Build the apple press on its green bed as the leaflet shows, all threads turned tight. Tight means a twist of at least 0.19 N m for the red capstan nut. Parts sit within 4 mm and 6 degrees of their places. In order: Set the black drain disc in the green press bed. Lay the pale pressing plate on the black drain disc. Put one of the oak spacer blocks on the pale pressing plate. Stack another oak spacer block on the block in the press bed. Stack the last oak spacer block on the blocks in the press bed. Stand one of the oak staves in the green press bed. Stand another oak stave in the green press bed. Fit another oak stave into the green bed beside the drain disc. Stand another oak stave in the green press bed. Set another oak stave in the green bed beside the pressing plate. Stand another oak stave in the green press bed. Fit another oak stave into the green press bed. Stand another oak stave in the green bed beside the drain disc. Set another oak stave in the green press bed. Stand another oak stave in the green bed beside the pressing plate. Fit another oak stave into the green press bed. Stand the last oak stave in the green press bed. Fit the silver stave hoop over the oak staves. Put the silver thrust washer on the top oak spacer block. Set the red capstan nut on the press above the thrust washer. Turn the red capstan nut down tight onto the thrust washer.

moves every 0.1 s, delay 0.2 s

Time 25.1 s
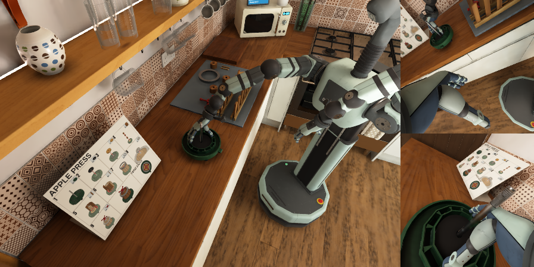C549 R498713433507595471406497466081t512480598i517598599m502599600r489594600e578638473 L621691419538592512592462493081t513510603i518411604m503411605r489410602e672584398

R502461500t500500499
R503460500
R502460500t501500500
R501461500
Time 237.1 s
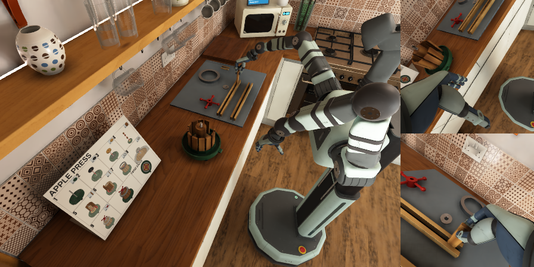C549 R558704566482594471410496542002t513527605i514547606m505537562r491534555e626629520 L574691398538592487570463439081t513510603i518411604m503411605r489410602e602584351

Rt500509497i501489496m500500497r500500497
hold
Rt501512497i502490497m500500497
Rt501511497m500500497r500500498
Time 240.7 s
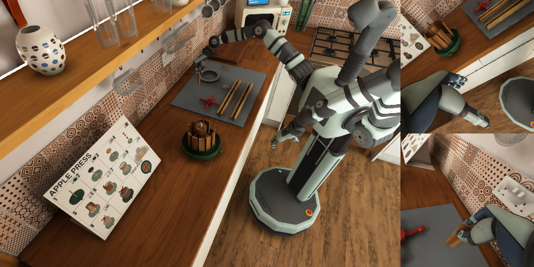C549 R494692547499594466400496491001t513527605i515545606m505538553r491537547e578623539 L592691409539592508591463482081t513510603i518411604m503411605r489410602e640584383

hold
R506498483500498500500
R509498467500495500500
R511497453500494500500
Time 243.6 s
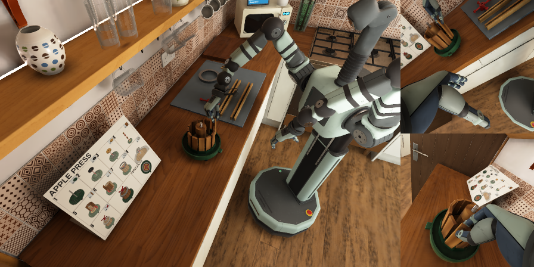C549 R513690442515594469415496447002t514527605i515545606m505538553r491537547e575600489 L592691409539592508591463482081t513510603i518411604m503411605r489410602e640584383

R501499501
hold
R501499501
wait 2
R501499499501500501500
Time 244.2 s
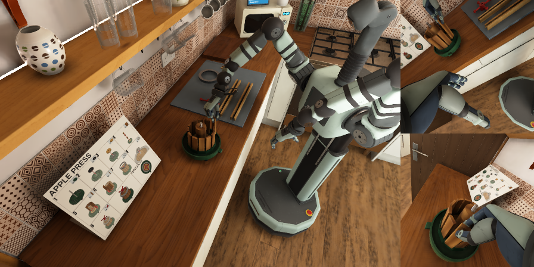C549 R513690443515594469415496447002t514527605i515545606m505538553r491537547e575600489 L592691409539592508591463482081t513510603i518411604m503411605r489410602e640584383

R499500498
R498500497502500501500
R498501496
R498501496503501500500
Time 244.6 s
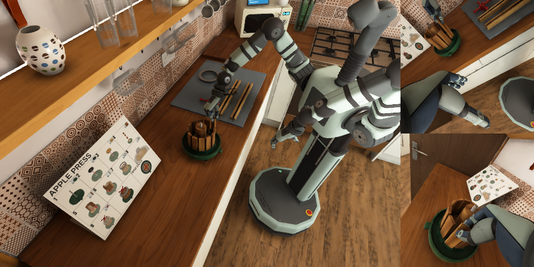C549 R513690442514594470415496447002t514527605i515545606m505538553r491537547e575600488 L592691409539592508591463482081t513510603i518411604m503411605r489410602e640584383

R497501496503501501500
R497501496
R499502497501500501500
R500503499501500500500
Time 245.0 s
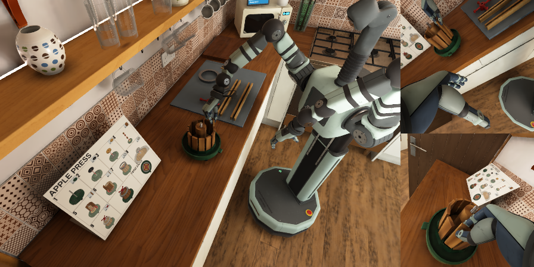C549 R511691441513595473415497447002t514527605i515545606m505538553r491537547e575601485 L592691409539592508591463482081t513510603i518411604m503411605r489410602e640584383

R501504500
R501505500
R501505500
R501505500
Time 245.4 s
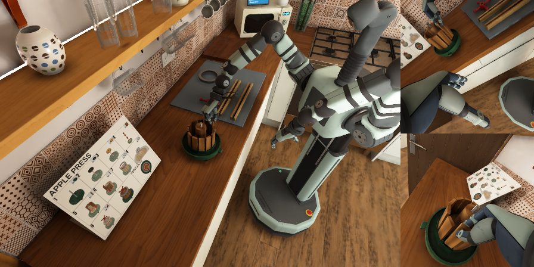C549 R511693441513596474415498447002t514527605i515545606m505538553r491537547e574602484 L592691409539592508591463482081t513510603i518411604m503411605r489410602e640584383

R502505500
R502505500
R501504500
R501504500
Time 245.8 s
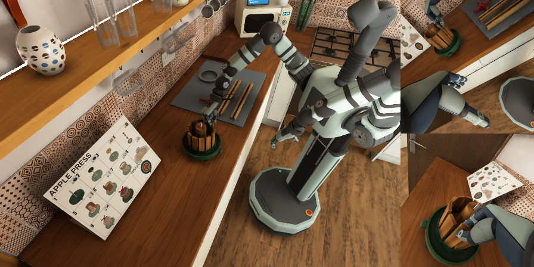C549 R511695441513596474415498447002t514527605i515545606m505538553r491537547e573603484 L592691409539592508591463482081t513510603i518411604m503411605r489410602e640584383

R501505500
R502505500
hold
R501500500t501512496i501491497
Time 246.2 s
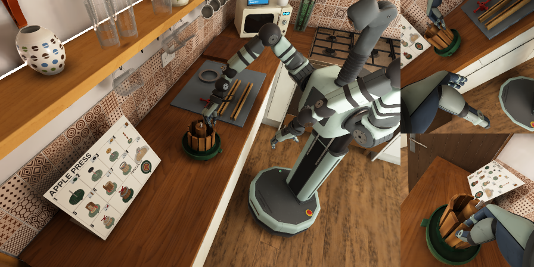C549 R511698441513596474415497447002t514527605i515545606m505538553r491537547e571604484 L592691409539592508591463482081t513510603i518411604m503411605r489410602e640584383

hold
hold
R501500500t500509498i500493498
Rt500503499i500498499
Rt500499500i500501500
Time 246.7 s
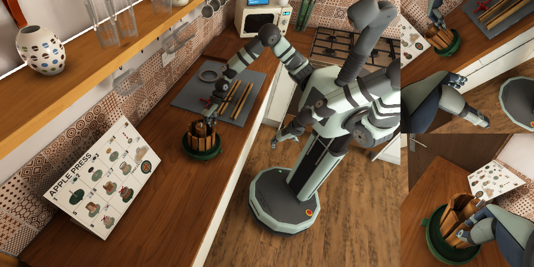C549 R511698441513596474415497447001t514527605i514545606m505538553r491537547e571604484 L592691409539592508591463482081t513510603i518411604m503411605r489410602e640584383

R502498500
Ri500502501
R502497500t501500500i500503501
R501497499t501498499i500505500
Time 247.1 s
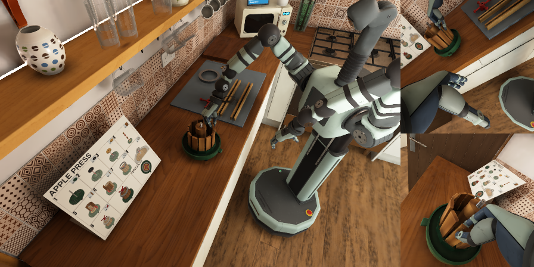C549 R511698441513596474415497447004t514524605i514544606m505538553r491537547e571604484 L592691409539592508591463482081t513510603i518411604m503411605r489410602e640584383

R501494499t500495499i499508499m500499503r500499502
R501482500500502500500t499492500i498514500m500499506r500499504
R501471505501505500500t499490500i499513499m500499506r500499504
R501471522502510500500t499492500i499511499m500498504r500499505
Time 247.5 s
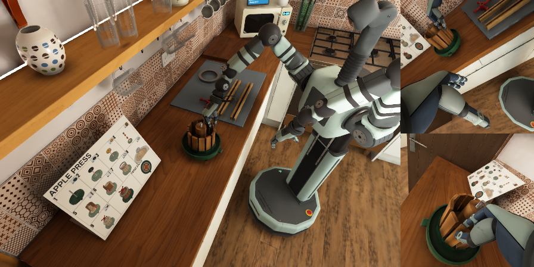C549 R511696441513596474415498448009t514522604i514550607m505537555r491536547e573602484 L592691409539592508591463482081t513510603i518411604m503411605r489410602e640584383

R501479540503514499500i500505499m500499503r500499504
R500484552503516499500t499499500m500500503r500499504
R499487555503516499500t500501500
R499488555502516499500t500503500
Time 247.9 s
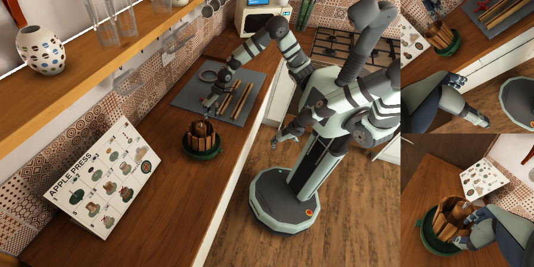C549 R510686452510596475408500461023t513513604i513562605m505535560r491535553e581595488 L592691409539592508591463482081t513510603i518411604m503411605r489410602e640584383

R499488555503516498500
R500487554503516498500
R500487554503515499500
R500489554503515499500
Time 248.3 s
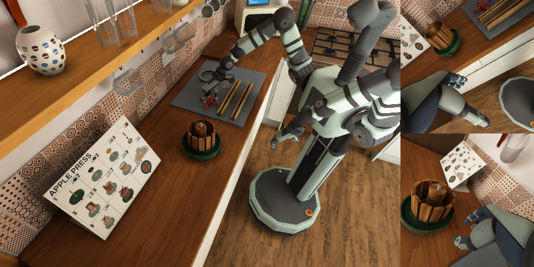C549 R509681475507597477401503484021t513516604i513563605m505536562r491534555e588591496 L592691409539592508591462482081t513510603i518411604m503411605r489410602e640584383

R500491555503516499500
R499494555503517499500
R499497555504516499500
R499499555504516499500
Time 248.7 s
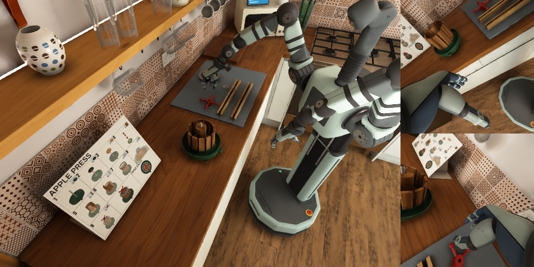C549 R509677498503598479400505507021t513516604i513563605m505536562r491534555e591590501 L592691409539592508591463482081t513510603i518411604m503411605r489410602e640584383

R500502554503517499500
R500505554503517499500
R500508554503516499500
R499511553504516499500
